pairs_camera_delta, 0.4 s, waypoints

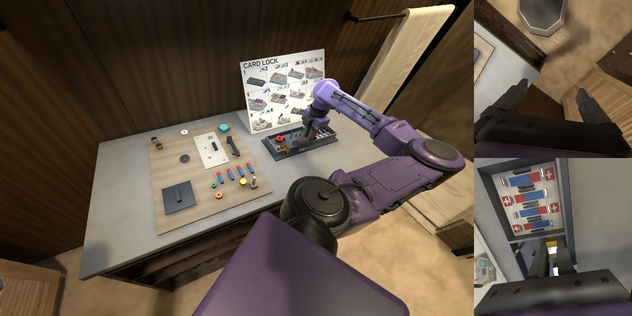R 305 -88 754, 1 65 76, 38 70 -61, 19. L -400 219 235, 0 65 76, -60 61 -52, 94. Base. Head -53 49. Camera 549, 0 -65 -76

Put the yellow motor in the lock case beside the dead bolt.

R: position x=+0 y=-1 z=+1 rotation rx=+0.0 ry=+0.0 rz=-0.3 grip=+15 | L: position x=-1 y=+1 z=+1 | base forward=+0 left=+0 turn_left=+0.0 | head pan=+0.3 tilt=+0.0
